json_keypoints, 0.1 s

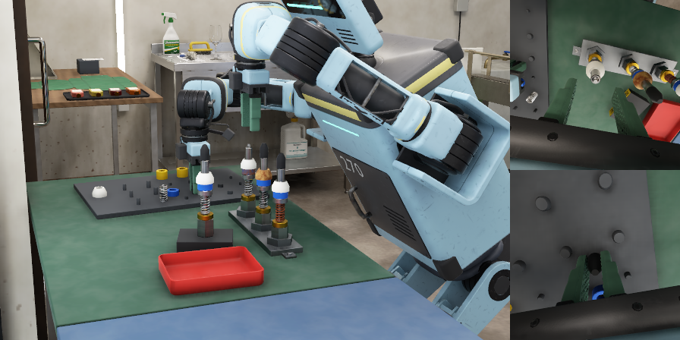R 416 -295 27, -1 0 -100, 1 100 0, 16. L 344 -99 222, 0 1 -100, 1 100 1, 46. Base. Camera 882 1385 531, -34 -91 -25, -94 35 1
{"right": {"points": [416.9, -295.5, 147.5, 415.8, -313.3, 27.4, 416.1, -276.9, 27.5]}, "left": {"points": [344.3, -99.7, 341.6, 344.5, -65.7, 221.8, 344.1, -132.0, 221.4]}, "base": [0.0, 0.0, 0.000]}

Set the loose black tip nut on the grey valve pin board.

{"right": {"points": [417.0, -295.4, 147.4, 415.8, -321.2, 27.4, 416.2, -268.8, 27.5]}, "left": {"points": [345.2, -99.2, 330.6, 345.4, -65.2, 210.8, 344.9, -131.5, 210.4]}, "base": [-0.1, -0.1, 0.000]}
